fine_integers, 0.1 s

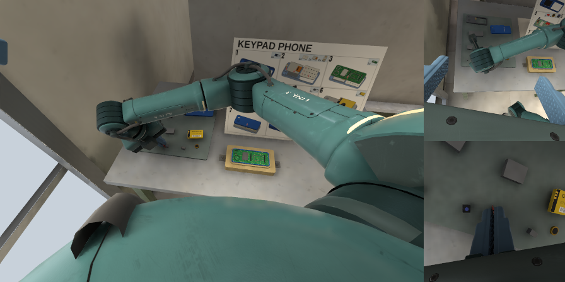R 488 -30 26, 24 -37 -90, 6 -92 39, 2. L 350 115 419, 50 -54 -68, -71 -70 3, 110. Base. Head -25 52. Camera 97 -32 486, 56 -26 -79, -42 -91 0
48810,-2988,2610,27248,1524,3125,240,35026,11479,41894,24136,-9910,10386,11000,0,0,0,-4360,9081

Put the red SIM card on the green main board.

48762,-2855,2610,27253,1526,3123,0,35027,11481,41893,24136,-9911,10385,11000,5,11,-2,-4360,9080
